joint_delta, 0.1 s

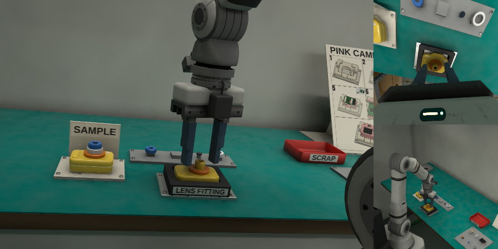R joints -4 6 134 0 41 3, 402 26 57, -1 0 -100, 2 -100 0, 44. Torso joints 373. Camera -88 339 262, 84 -48 -25, -46 -88 12

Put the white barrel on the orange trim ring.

R530504464499532444500
